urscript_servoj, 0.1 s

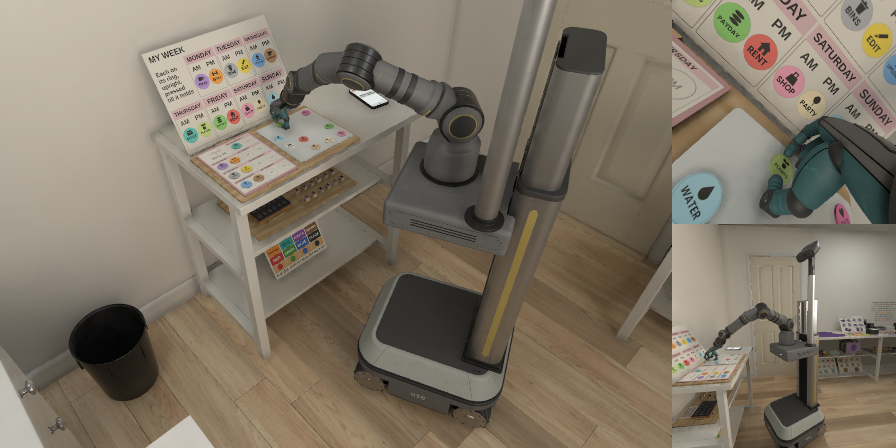R joints -23 60 -47 86 64 20 -19, 615 -117 13, 1 0 -100, 86 -51 0, 15, tips 14 20 90, 14 58 91, 5 37 55. Torso joints 501. Base. Camera -86 1085 877, 29 -67 -68, -92 -39 -1
servoj([-0.4079, 1.0442, -0.8215, 1.5048, 1.1090, 0.3487, -0.3296])
rq_move(207)
set_thumb([0.014, 0.020, 0.090])
set_index([0.014, 0.058, 0.091])
set_middle([0.005, 0.037, 0.055])
set_torso([0.501])
set_base([0.000, 0.000, 0.0000])

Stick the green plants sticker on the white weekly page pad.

servoj([-0.4275, 1.0328, -0.8471, 1.5085, 1.0906, 0.3700, -0.3070])
rq_move(218)
set_thumb([0.014, 0.021, 0.089])
set_index([0.014, 0.056, 0.090])
set_base([0.000, 0.000, 0.0003])
